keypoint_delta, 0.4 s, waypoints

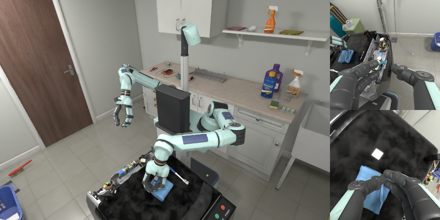R -116 840 584, -30 95 -10, -94 -27 19, 0, tips 0 -7 177, 15 4 177, -15 8 180. L -317 680 937, -17 79 -59, -88 15 44, 30, tips 0 27 176, 15 -25 178, -15 -26 178. Camera 1869, -3 54 84, 100 6 0

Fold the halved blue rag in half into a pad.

R500500500501500499501500499t500514494i500494497m500486494 L500500500497501501505499498t500500501i500500500m500500500
